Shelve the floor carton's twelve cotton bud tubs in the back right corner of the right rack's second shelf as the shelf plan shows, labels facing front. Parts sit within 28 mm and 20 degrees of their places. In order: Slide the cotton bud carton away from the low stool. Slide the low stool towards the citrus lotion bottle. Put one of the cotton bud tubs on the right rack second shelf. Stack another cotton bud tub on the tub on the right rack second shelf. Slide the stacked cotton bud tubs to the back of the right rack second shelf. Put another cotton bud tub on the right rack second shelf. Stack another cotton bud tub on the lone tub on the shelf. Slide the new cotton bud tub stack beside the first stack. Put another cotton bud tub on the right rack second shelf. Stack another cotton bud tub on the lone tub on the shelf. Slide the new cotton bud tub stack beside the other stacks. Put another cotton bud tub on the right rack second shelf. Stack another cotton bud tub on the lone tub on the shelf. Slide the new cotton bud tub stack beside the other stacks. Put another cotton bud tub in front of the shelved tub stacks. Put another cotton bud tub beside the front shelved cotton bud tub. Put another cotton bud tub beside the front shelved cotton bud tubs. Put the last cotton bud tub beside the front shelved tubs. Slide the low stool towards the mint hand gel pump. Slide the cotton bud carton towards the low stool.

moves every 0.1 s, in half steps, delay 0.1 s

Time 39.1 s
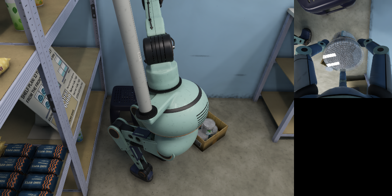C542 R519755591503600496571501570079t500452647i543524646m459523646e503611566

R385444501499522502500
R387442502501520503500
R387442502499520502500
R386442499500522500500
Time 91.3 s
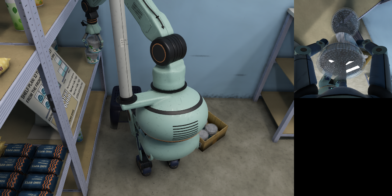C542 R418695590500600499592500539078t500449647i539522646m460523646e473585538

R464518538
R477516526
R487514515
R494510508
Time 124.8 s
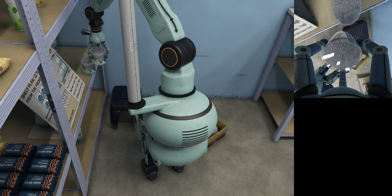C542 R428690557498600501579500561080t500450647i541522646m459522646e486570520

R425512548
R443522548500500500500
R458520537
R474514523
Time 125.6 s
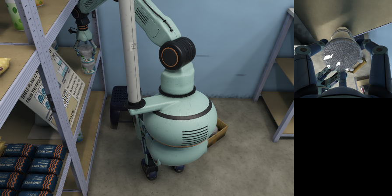C542 R410695568499600501578500563080t500450647i541522646m459522646e473588525

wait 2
R500500500t500505500i491497499m509497499
Rt500501500i500500501m500500501
Rt500498500i502501500m498501500
Rt500496500i503502500m497502500
Rt500495500i503502500m497502500
Rt500497500
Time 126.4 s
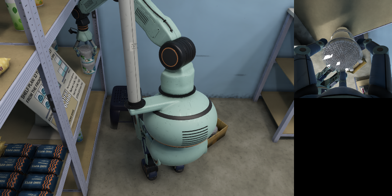C542 R410695568498600502578500563086t500447647i543524647m456524647e473588525

Rt500500499i503502500m497502500
Rt500501500i502502500m498502500
R500492500501500503500t500496500i506505500m495504500
R498476499501500506500
R499456497504496515500
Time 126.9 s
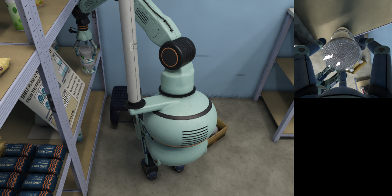C542 R410694568497600502578501563096t500443647i548528647m451527647e473588525

R501442498508490530500
R512446496511478537500t500515500i491495499m510495499
R523460494515462535500t500515500m510495500
R539478493520446524500t500512500i491494500m510495500
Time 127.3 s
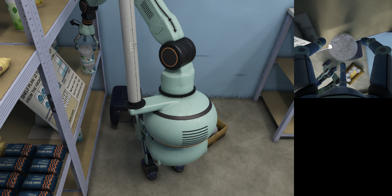C542 R411683568475597507568512573090t500448647i547527647m454527647e483575522

R552492492527430514500t500511500i490494500m510494500
R560500490531418504500t500511500i490494500m510494500
R562502487536412498500t500505500i490494500m510494500
R560506488539406493500t500505500i496498500m505497500
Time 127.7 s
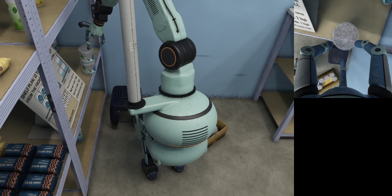C542 R422681566462592509519499598062t500463647i535520647m466520647e494565519

R553512490540402488500i496498500m504498500
R539526493537402484500t500504499i497498499m503498499
R522544496534404482500t500508498i491495498m509495497
R506558499533412484500t500499500i498499500m501500500
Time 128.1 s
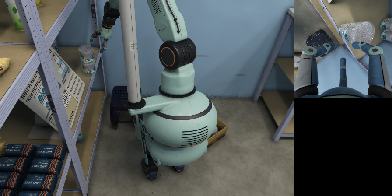C542 R432685563463593508448473581052t500467646i530517646m471517646e498562519

R494568501530420489500t500498501m498501501
R486576503525432493500t500496501
R483578503521446495500
R483574503514464497500
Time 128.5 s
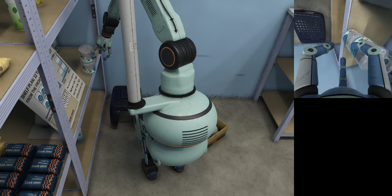C542 R431701564466594506412466534051t500466647i528516646m471517647e492571525

R484566501508480498500
R489552502
R492534502
R489520502
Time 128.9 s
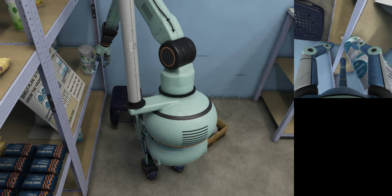C542 R428714564467594507408466520051t500466647i529517646m471517647e485581530

R483508503
R475500505
R468500505
R457500509501500503500
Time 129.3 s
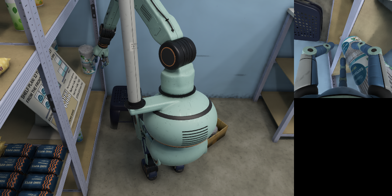C542 R423716565467594507408466520051t500466647i529516646m471517647e483584531

R443500512503498507500
R429500512503498509500i501501500
R417500515503500514500
R410502518503500517500
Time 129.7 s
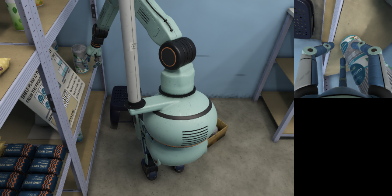C542 R410716568462592508410461519052t500466647i529516646m470516647e478589531

R410504518504498519500
R408504517504498522500
R408502517506498523500
R408502517505498525500
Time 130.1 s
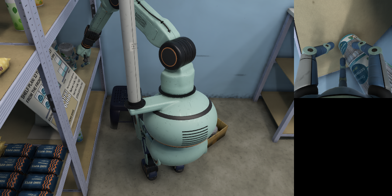C542 R389717572449585510416448517052t500466647i530517646m470516647e471599531

R410504518505500528500
R409504520505500528500
R407504519506498531500
R407506519507498532500
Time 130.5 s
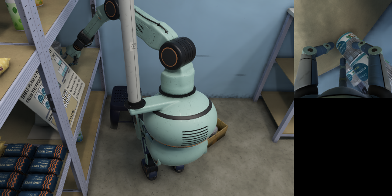C542 R369717576433574512428432514052t500466647i530517646m470516647e465612531

R412506519507500532500
R420504518504500529500
R434504518505500525500
R449504514505500521500
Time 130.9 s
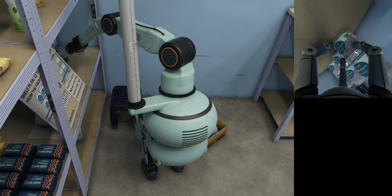C542 R351718579419558514443418511052t500466647i530517646m470517647e461631530

R468502507503500514500
R482500505502500508500
Ri499500500
hold
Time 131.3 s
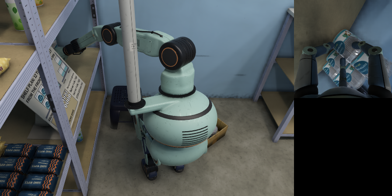C542 R344718581415550515450414509052t500466647i530517646m470517647e459643528

hold
R510502500498500496500
R526502498498500489500t500494500i505504500m495503500
R556498493496502478500t500482500i515509500m485509500
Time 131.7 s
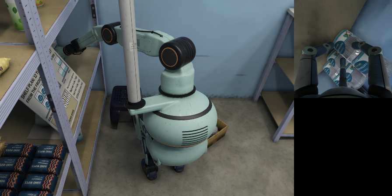C542 R346719581416552515449415509052t500466647i529517646m470517647e460643528

R583494485494502469500t500478500i519511500m481511500
R606488476493500464500
R621486472490498462500
R629484475487502462500t500496500
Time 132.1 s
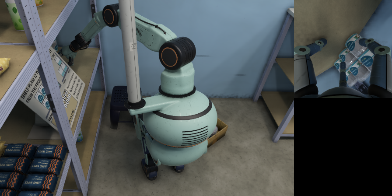C542 R365717577430570513431429513094t500445647i547527647m453527647e463621531

R630484478486508464500t500499500
R632492484479518471500
R633502490471530478500
R634514493461544486500
